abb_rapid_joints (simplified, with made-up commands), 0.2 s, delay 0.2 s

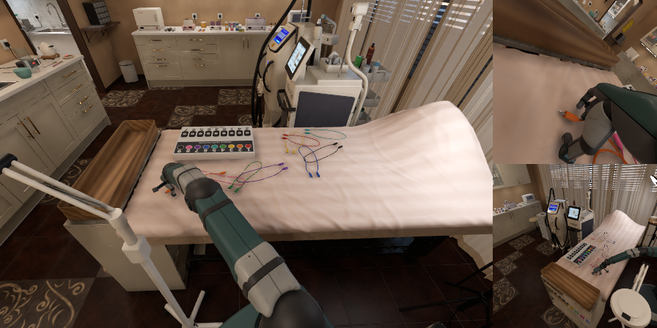R joints -4 78 44 21 0, 831 74 4, 0 0 -100, 100 7 0, 36, tips 15 12 111, 15 82 112, 6 43 74. Torso joints 620. Base. Head -31 41. Camera 12 129 809, 65 -39 -65, -52 -85 0
MoveAbsJ [-4.4,78.0,43.6,21.4,0.3], v10, fine, tool0;
g_MoveTo 36.1;
Set_thumb [14.8,11.7,110.8];
Set_index [15.2,82.2,112.4];
Set_middle [6.5,43.3,74.1];
Set_torso [619.9];
Set_base [0.0,0.0,0.0];
Set_head [-31.4,40.8];

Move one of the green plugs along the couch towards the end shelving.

MoveAbsJ [-3.9,72.5,48.7,21.9,-0.8], v150, fine, tool0;
g_MoveTo 34.5;
Set_thumb [15.3,12.7,110.8];
Set_index [15.2,81.1,112.4];
Set_middle [6.5,43.3,74.2];
